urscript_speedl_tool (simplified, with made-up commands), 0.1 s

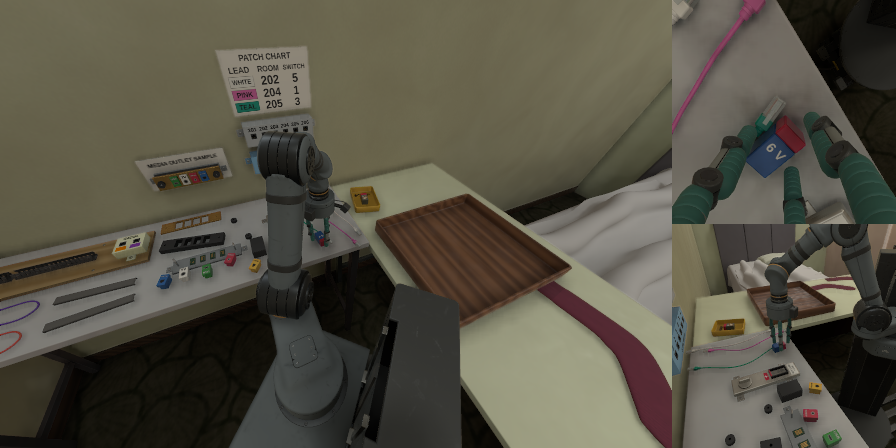R -54 623 581, 0 100 0, 52 0 -85, 54. Base. Head -69 44. Camera 1558, 0 69 72, 100 0 0

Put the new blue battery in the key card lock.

speedl(in_tool([0.000, 0.000, 0.000, 0.00, 0.00, 0.04]), a=5)
rq_move(147)
set_base([0.000, 0.000, 0.00])
set_head([0.00, 0.00])
